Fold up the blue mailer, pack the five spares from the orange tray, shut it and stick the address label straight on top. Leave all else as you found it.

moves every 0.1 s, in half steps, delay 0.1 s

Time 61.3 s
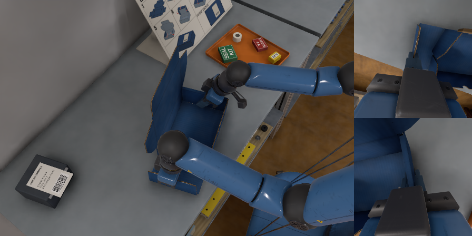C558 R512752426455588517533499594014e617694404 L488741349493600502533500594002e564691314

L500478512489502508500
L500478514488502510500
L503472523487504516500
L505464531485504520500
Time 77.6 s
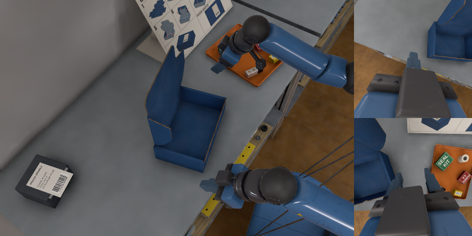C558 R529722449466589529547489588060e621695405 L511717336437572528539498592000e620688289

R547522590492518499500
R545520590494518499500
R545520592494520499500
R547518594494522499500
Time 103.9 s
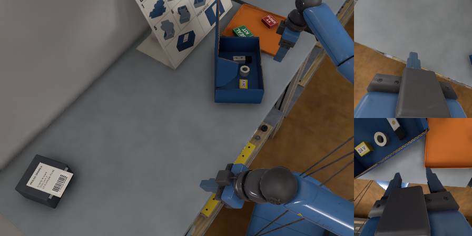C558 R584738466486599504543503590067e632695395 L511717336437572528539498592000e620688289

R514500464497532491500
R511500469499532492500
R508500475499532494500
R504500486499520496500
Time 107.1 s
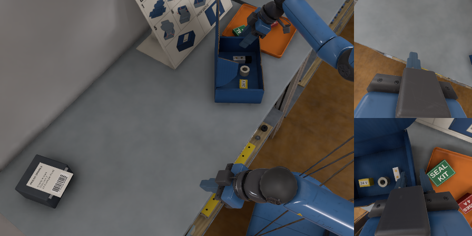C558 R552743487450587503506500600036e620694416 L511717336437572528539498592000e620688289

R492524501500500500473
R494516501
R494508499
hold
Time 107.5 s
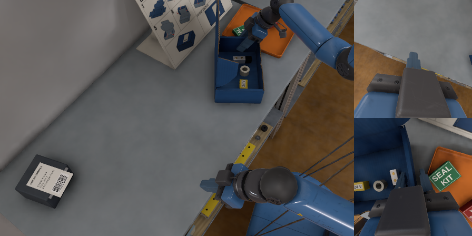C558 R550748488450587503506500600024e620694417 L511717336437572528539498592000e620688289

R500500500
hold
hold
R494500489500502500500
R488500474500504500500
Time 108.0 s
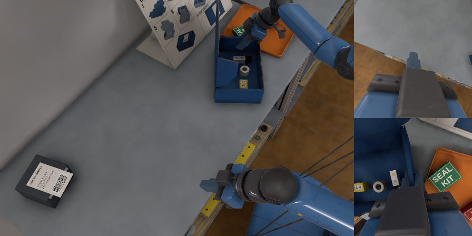C558 R549748487450587503506500600014e620694417 L511717336437572528539498592000e620688289

R480500459500506500500
R472500447500506500500
R466500440500508500500
R465500436500508500500
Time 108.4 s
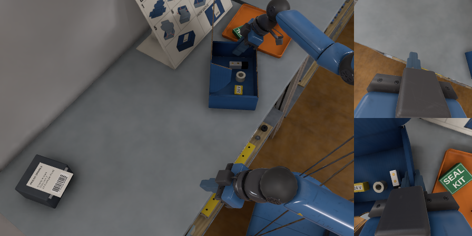C558 R544748478450587505510500599014e622695410 L511717336437572528539498592000e620688289

R464500432500508500500
R464500432500508500500
R465500434500508500500
R465500434500508500500
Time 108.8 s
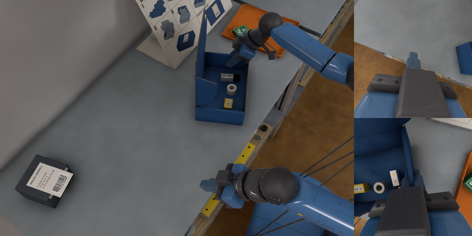C558 R536748463451587509517500598014e626695404 L511717336437572528539498592000e620688289

R463500434500508500500
R463500434500508500500
R465500434500508500500
R465500434498508500500
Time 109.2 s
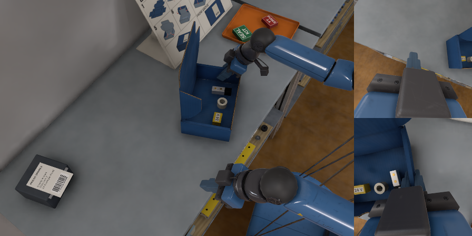C558 R528748448452587513524499597014e627695403 L511717336437572528539498592000e620688289

R463500434498508500500
R465500434500508500500
R467500438500508500500
R470500445500506500500
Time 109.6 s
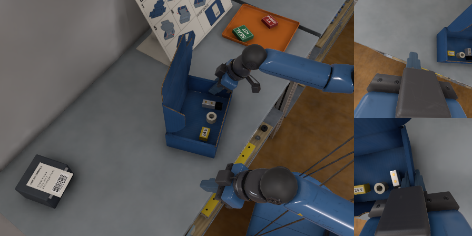C558 R521748433453587516531499595014e625695403 L511717336437572528539498592000e620688289

R476500456500504500500
R484500469
R492500485498502500500
R499500496498502500521
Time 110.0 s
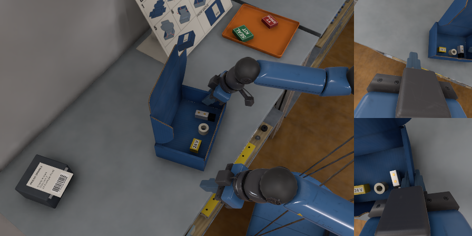C558 R516748424453587518535500594014e623695403 L511717336437572528539498592000e620688289

R500500500500500500500
hold
hold
hold
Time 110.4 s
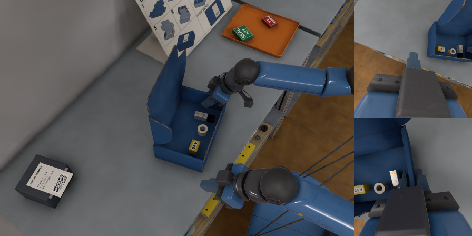C558 R516748424453587518535500594035e623695403 L511717336437572528539498592000e620688289

hold
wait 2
R513464496
R526426492
R522410491
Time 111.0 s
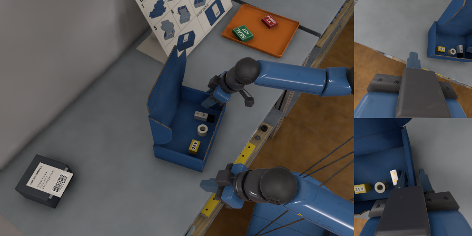C558 R518742424453587518535500594035e625695403 L511717336437573528539498592000e620688289

R514414500
R526440528497502493500
R544472557494506489500
R554498573494506487500
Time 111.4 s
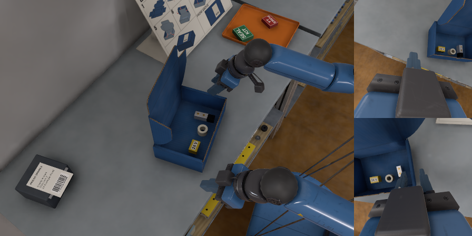C558 R525727429457589516537501593035e626695403 L511717336437572528539498592000e620688289

R557512577496506489490
R559518578496506489500
R559518578498506490500
R557516577498506490500
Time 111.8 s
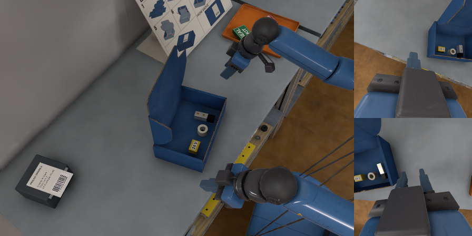C558 R536729445464592514540501592035e627695403 L511717336437572528539498592000e620688289

R557514577496506489500
R559512580496506489500
R557510581498506490500
R557508581498506490500
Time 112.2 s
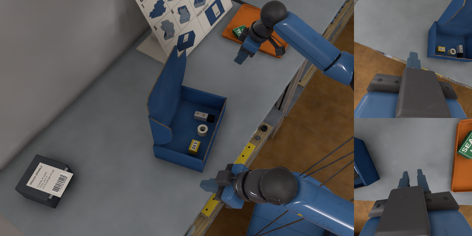C558 R549732462472595513544501590025e625695405 L511717336437572528539498592000e620688289

R559506580496504489500
R557506579496506489500
R553510579498506490500
R542524567498506490500
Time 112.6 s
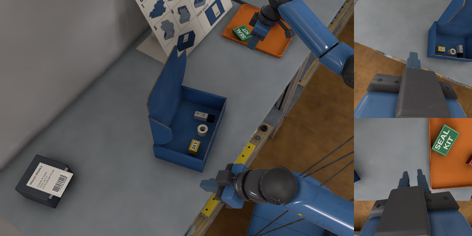C558 R562734480479597510547501588025e621694413 L511717336437572528539498592000e620688289

R529534551498506490500
R512524526
R503506507
R502500500500500498500
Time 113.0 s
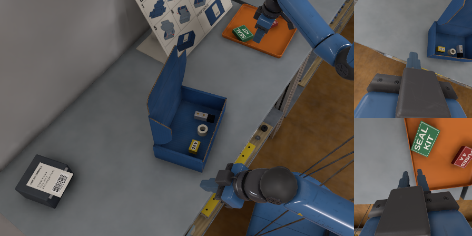C558 R567740489485598509550500587025e619694417 L511717336437573528539498592000e620688289

hold
hold
R503528496500502500500
R505554495
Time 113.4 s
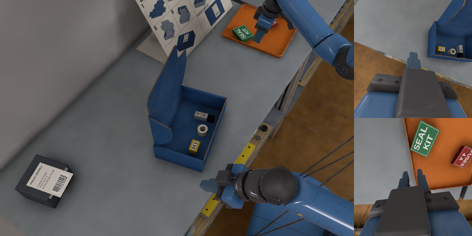C558 R567740489485598509550500587025e619694417 L511717336437572528539498592000e620688289

R500554498500502500500
R495542503
R495528503
R498516502
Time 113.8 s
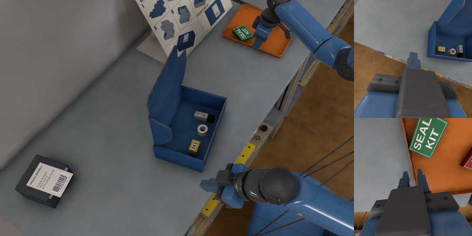C558 R567752489486599509551500586025e619694417 L511717336437572528539498592000e620688289

R500508500
hold
hold
R500498500500500500476
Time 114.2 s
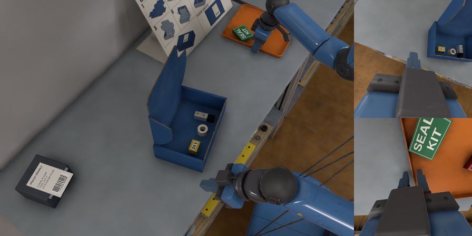C558 R567753489486599509551500586025e619694417 L511717336437572528539498592000e620688289

hold
hold
hold
hold
hold
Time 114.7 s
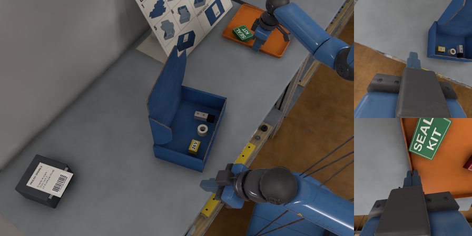C558 R567753489486599509551500586003e619694417 L511717336437572528539498592000e620688289

hold
hold
R492500489500502500500
R482500475500506500500
R471500461500508500500
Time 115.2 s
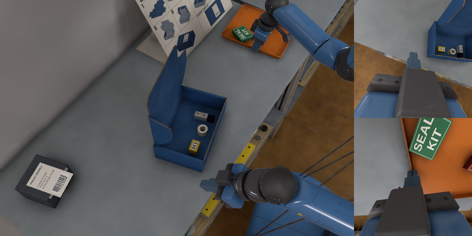C558 R565753487486599509553500585003e619694415 L511717336437572528539498592000e620688289

R467500453500510500500
R463500448500510500500
R461500448500510500500
R459500447500510502500
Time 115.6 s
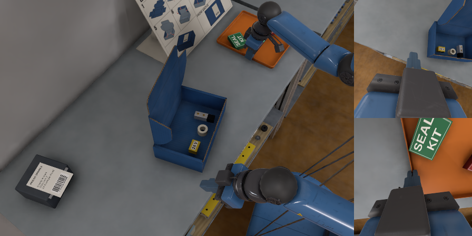C558 R557753475487599511560499580003e620694411 L511717336437572528539498592000e620688289

R459500447500510502500
R461500448500510502500
R463500452500510502500
R469500461500508500500
